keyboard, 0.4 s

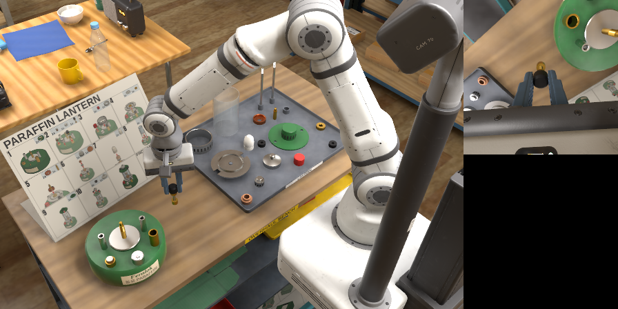R -143 882 803, 2 100 0, -99 2 -16, 21. Base. Camera 1074, 0 69 72, 100 0 0

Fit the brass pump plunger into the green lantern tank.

> a39 s63 e1 x21
